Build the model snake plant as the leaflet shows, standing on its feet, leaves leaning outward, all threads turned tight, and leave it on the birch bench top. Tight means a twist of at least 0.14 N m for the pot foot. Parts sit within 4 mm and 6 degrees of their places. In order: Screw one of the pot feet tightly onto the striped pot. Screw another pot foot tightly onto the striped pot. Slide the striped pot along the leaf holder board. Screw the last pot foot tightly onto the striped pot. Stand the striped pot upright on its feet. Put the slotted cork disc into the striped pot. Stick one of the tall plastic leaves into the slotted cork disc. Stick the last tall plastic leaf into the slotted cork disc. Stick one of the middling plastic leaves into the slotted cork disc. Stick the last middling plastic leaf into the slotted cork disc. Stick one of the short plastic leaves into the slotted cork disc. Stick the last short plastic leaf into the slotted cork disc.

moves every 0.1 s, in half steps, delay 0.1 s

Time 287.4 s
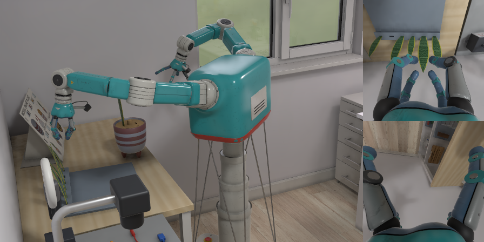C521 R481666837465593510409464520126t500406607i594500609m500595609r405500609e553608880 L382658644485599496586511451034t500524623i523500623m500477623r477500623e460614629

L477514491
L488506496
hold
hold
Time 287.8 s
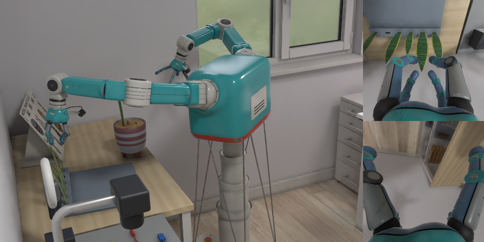C521 R481666837465593510409464520126t500406607i594500609m500595609r405500609e553608880 L378661643485599496586511451034t500524623i523500623m500477623r477500623e457615630

L484506498
L466516496
L468528498500498500500
L482536500e484506512
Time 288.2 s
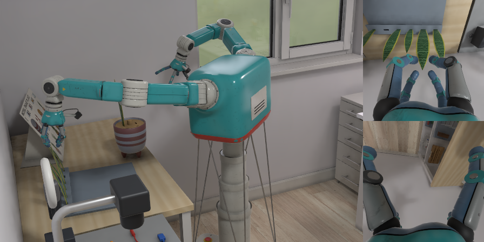C521 R481666837465593510409464520126t500406607i594500609m500595609r405500609e553608880 L373665643485599496587511451034t500524623i523500623m500477623r477500623e453617634

L496536499e496502503
L504530501
L506526501
L506520501
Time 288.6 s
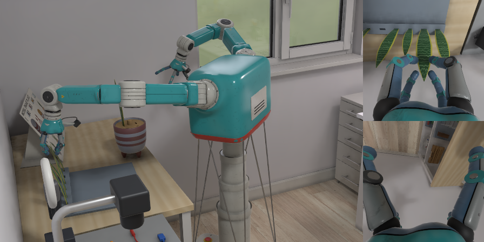C521 R481666837465593510409464520126t500406607i594500609m500595609r405500609e553608880 L373672643485599496587511452034t500524623i523500623m500477623r477500623e452617634

L504510501
hold
hold
Lt500495500i497500500m500504500r504500500
Lt500494500i496500500r505500500
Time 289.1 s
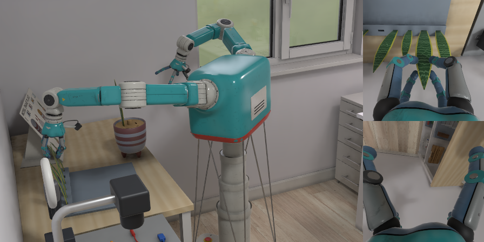C521 R481666837465593510409464520126t500406607i594500609m500595609r405500609e553608880 L373674643485599496587511452032t500523623i523500623m500477623r477500623e453618633

Lt500494500i496500500m500505500r505500500
Lt500494500i496500500m500505500r505500500
Lt500494500i496500500m500505500r505500500
Lt500494500i496500500m500505500r505500500
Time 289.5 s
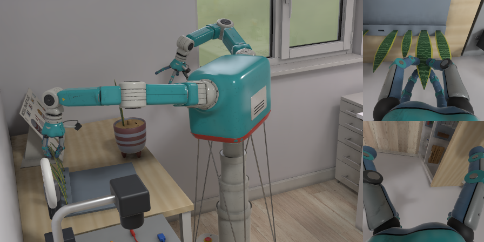C521 R481666837465593510409464520126t500406607i594500609m500595609r405500609e553608880 L373674643485599496587511452018t500515624i518500623m500483623r483500623e453618633

Lt500494500i495500500m500505500r506500500
Lt500500499i495500500m500505500r506500500
Lt500501499i495500500m500505500r506500500
Lt500501499i495500500m500505500r506500500
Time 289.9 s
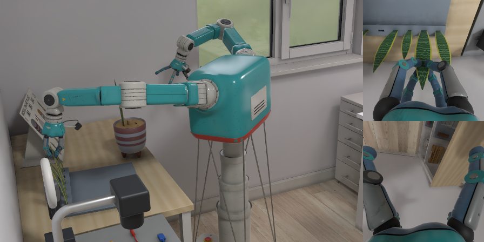C521 R481666837465593510409464520126t500406607i594500609m500595609r405500609e553608880 L373674643485599496587511452011t500513623i513500623m500489623r490500624e453618633

Li499500500m500506500r506500500
Lm500506500r506500499
Li500500499m500506499r502500499
Lt500494497i489500495m500509494r511500493
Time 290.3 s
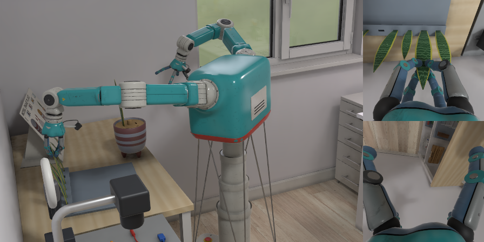C521 R481666837465593510409464520126t500406607i594500609m500595609r405500609e553608880 L373674643485599496587511452007t500513623i513500624m500492625r493500625e453618633

Lt500488494i481500490m500517488r519500488
Lt500485491i475500484m500522482r524500482
Lt500490494i478500486m500520486r522500485
L500496498500500500500t500489493i476500484m500521484r524500482
Lt500490494r524500483
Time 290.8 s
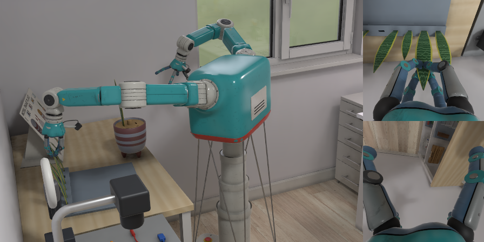C521 R481666837465593510409464520126t500406607i594500609m500595609r405500609e553608880 L373674643485599496587511451002t500509621i511500623m500494623r494500624e453618633

hold
Li477500485
L500494500
L500484500
L498470500
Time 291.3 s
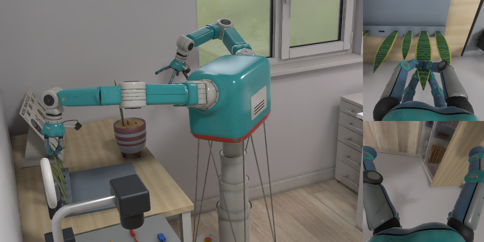C521 R481666837465593510409464520126t500406607i594500609m500595609r405500609e553608880 L373673643486599496587511451002t500509621i511500623m500494623r494500623e452617633

L500462498
L502462498t500495498i483499490m500516490r518499489
L502464498i483499490r518499488
L502470500i486499491r518499488
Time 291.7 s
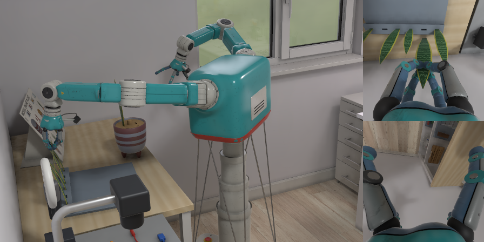C521 R481666837465593510409464520126t500406607i594500609m500595609r405500609e553608880 L373665643485599496587511451002t500509622i508500622m500494623r494500623e453616634

L502482500t500494497i487499493r518499488
hold
Li487499493m500516489r518499488
Li487499492r519499488
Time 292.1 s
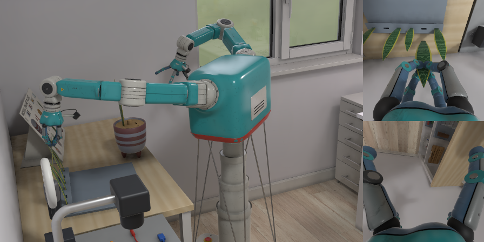C521 R481666837465593510409464520126t500406607i594500609m500595609r405500609e553608880 L373663643485599496587511451002t500509622i509500622m500494623r494500623e452616634

Li487499492m500517489r519499488
Li487499492r518499488
L504494501t500492496i484499490m500519487r521499485
L512474504500506500500t500489493i480499486m500523482r526499480
L525452509498514500500i479499486m500524482r526499480
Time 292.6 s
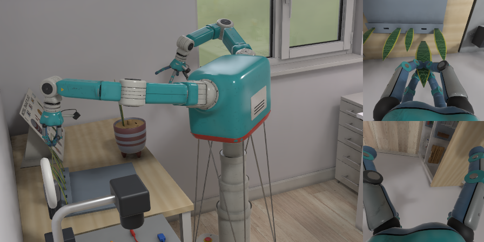C521 R481666837465593510409464520126t500406607i594500609m500595609r405500609e553608880 L373663643485599496587511451002t500509622i508500622m500494623r494500623e453615634

L548442518496526498500i479499486r526499480
L569438529494536497500i479498486r526499480
L582434535494544497500i479498486m499524482r526499480
L590430540495550495500t500487492i477498483m499527478r529499476
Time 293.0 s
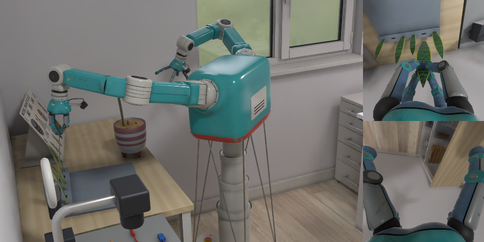C521 R481666837465593510409464520126t500406607i594500609m500595609r405500609e553608880 L385650648486599496574508433001t500508621i508500622m500494622r494500623e462612628

L593428544493552493500t500485490i474498480m499529475r531499472
L591430548493554493500t500483489i471498477m499531472r534499469
L590434556495558495500i472498477m499531473r533499470
L583440559495560495500t500484489i472498477m499531473r533498470
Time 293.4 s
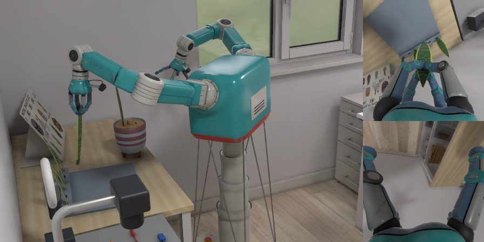C521 R481666837465593510409464520126t500406607i594500609m500595609r405500609e553608880 L404635658487599496542502409000t500508621i508500622m500494622r495500623e468610624

L560458548495546495500i472498477m499531473r533498470
L534476535497530496500i472498477m499531473r533498470
L521486525499522496500t500487491i475498480m499528476r531498473
L521486525499520496500t500491494i480498486m499524482r526498480
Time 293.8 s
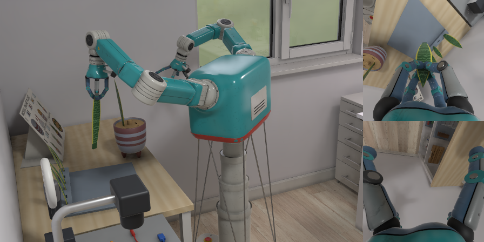C521 R481666837465593510409464520126t500406607i594500609m500595609r405500609e553608880 L416628668489599496512498401000t500508621i508500622m500494622r495500623e467609625

L521484525498520498500i480497486m499524482r526498480
L521486525500520498500i480497486m498524482r526498479
L521486527500522498500i480497486m498524481r526498479e497490508
L534480547496536498500i480497486m498524481r526498479e494476513
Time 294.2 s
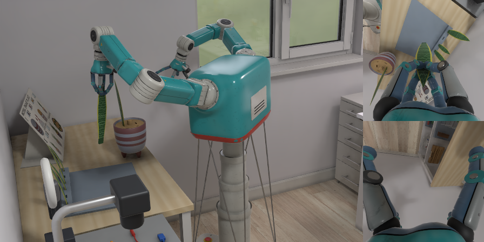C521 R481666837465593510409464520126t500406607i594500609m500595609r405500609e553608880 L420625673490599497496497400001t500508621i508500622m500494622r495500623e466608626

L551472575494558497500i480497486m498524481r526497479e485466526
L560468594495570495500i480497486m498524481r526497479
L564468601495574493500i480497486m498524481r526497479
L559470602495576493500t499488493i477497484m498527478r529497476
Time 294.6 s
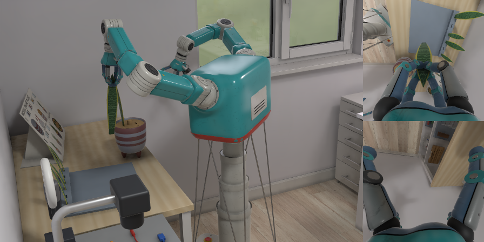C521 R481666837465593510409464520126t500406607i594500609m500595609r405500609e553608880 L431620690492600497454494411001t500508621i508500622m500494622r495500623e461600634

L557474606497578496500t499489493i479497485m498526479r528497477
L548482611497578496500t499487492i476497482m498528477r530497474e468452575
L536494615497578496500t499490494i479497485m498525480r528497477e469456585
L521506616499572496500t499487492i476497482m498528477r530497474
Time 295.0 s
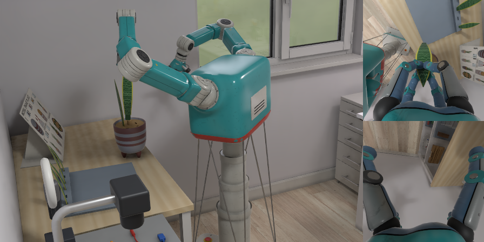C521 R481666837465593510409464520126t500406607i594500609m500595609r405500609e553608880 L442616714494600498412494452001t500508621i508500622m500494622r495500623e453589651

L508520612499566496500t499490494i479497485m498525480r528497477
L499524605501560496500t499488492i476497482m498528476r530497473
L496526594501552496500t499485490i474497479m498530473r533498470
L495524584500546498500t499484490i472497478m498531472r534498468e478500574
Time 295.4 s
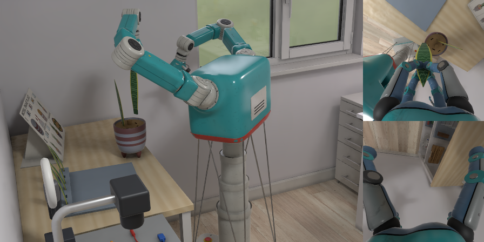C521 R481666837465593510409464520126t500406607i594500609m500595609r405500609e553608880 L444620738497600499400497499001t500508621i508500622m500494622r495500623e445588671

L497522574500540498500t499491495i480497487m498525481r527497478
L496522560500534500500i479497486m498525480r528497477
L496526546500526500500t499491495i481497487m498524481r527497478
L498526530502516500500t499491495i481497487m498524481r527497478
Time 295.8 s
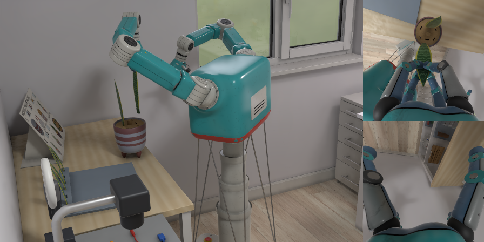C521 R481666837465593510409464520126t500406607i594500609m500595609r405500609e553608880 L443626753498600498404498528001t500508621i508500622m500494622r495500623e442590684

L500528512i481496487m497525480r527497478
L502520500500502500500t499491495i481496487m497525480r527497478
Li481496487m497525480r527497478
Li481496487m497525480r527497478
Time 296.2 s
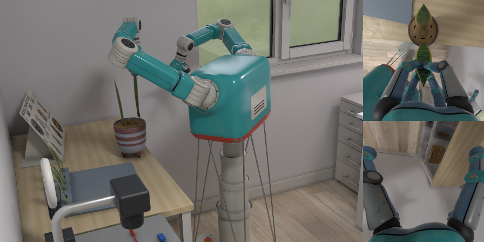C521 R481666837465593510409464520126t500406607i594500609m500595609r405500609e553608880 L442632756498600499406499533001t500509622i508500622m500494622r495500623e441592685

Li481496487m497525480r527497478
Li481496487m497525480r527497478
Lt499491495i481496488m497525481r527497478
Lt499491495i481496488m497525481r527497478
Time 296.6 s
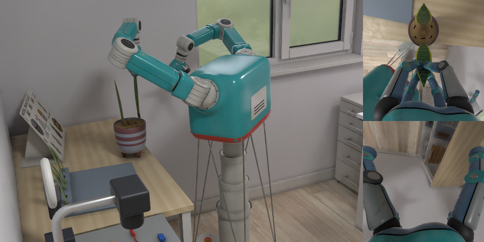C521 R481666837465593510409464520126t500406607i594500609m500595609r405500609e553608880 L442632756498600499406499533001t500509622i508500622m500494622r495500623e441592685

L498502498499500504500t499491495i481496488m497525480r527497478
L493510495495502507500t499491495i481496488m497525480r527497478
L493516493495502507500t499491495i481496488m497525480r527497478
L498516498t499491495i481496488m497525480r527497478
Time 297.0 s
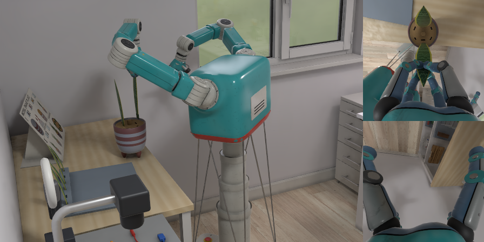C521 R481666837465593510409464520126t500406607i594500609m500595609r405500609e553608880 L441633755495600497406496534001t500509622i508500622m500494622r495500623e440592685

L500510498t499491495i482496488m497525480r527497478
Lt499491495i482496488m497525480r527497478
Lt499492495i482496488m497525480r527497478
Lt499492495i482496488m497526480r527497478
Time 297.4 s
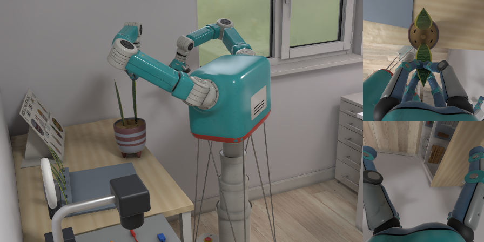C521 R481666837465593510409464520126t500406607i594500609m500595609r405500609e553608880 L441636755494600497406496534001t500509622i508500622m500494622r495500623e440593685

Lt499492495i482496488m497525480r527497478
Lt499492495i482496488m497525480r527497477
Lt499492495i482496488m497525480r527497477
L500500498t499492495i482496488m497525480r527497477
L500504498t499492495i482496488m497525480r527497477
L500506498t499492495i482496488m497525480r527497477
